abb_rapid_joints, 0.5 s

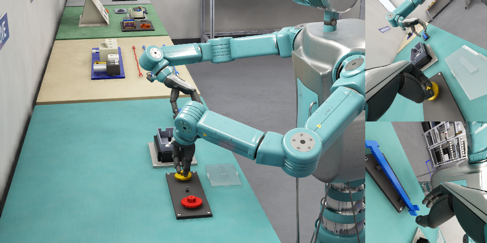R joints 85 36 -72 66 117 -113 -152, 490 -211 66, 0 47 -88, -100 0 0, 34, tips 15 22 125, 21 71 126, 4 72 125. L joints 66 38 -48 85 90 -77 -46, 546 172 38, 0 -4 -100, -19 98 -4, 6, tips 15 -35 124, 21 -55 125, 4 -56 125. Torso joints 258. Base. Camera 740 1701 738, -12 -93 -34, -99 13 -1
T_ROB_R: MoveAbsJ [84.7,35.8,-72.0,65.8,117.1,-113.3,-151.7], vmax, fine, tool0;
T_ROB_R: g_MoveTo 34.4;
T_ROB_R: Set_thumb [15.1,22.2,124.6];
T_ROB_R: Set_index [21.1,71.2,125.6];
T_ROB_R: Set_middle [4.2,71.9,125.3];
T_ROB_L: MoveAbsJ [65.6,38.4,-48.2,84.7,89.5,-76.9,-45.6], vmax, fine, tool0;
T_ROB_L: g_MoveTo 5.6;
T_ROB_L: Set_thumb [15.2,-34.6,123.7];
T_ROB_L: Set_index [20.8,-54.9,125.3];
T_ROB_L: Set_middle [4.0,-55.7,124.9];
Set_torso [258.3];
Set_base [0.0,0.0,0.0];

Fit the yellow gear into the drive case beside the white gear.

T_ROB_R: g_MoveTo 34.2;
T_ROB_R: Set_thumb [14.7,22.0,124.3];
T_ROB_R: Set_index [21.1,71.4,125.7];
T_ROB_R: Set_middle [4.2,71.8,125.4];
T_ROB_L: MoveAbsJ [68.5,38.4,-47.4,86.0,90.3,-79.6,-42.8], vmax, fine, tool0;
T_ROB_L: g_MoveTo 0.0;
T_ROB_L: Set_thumb [15.2,-38.6,122.7];
T_ROB_L: Set_index [20.3,-51.6,124.1];
T_ROB_L: Set_middle [4.1,-53.3,124.2];
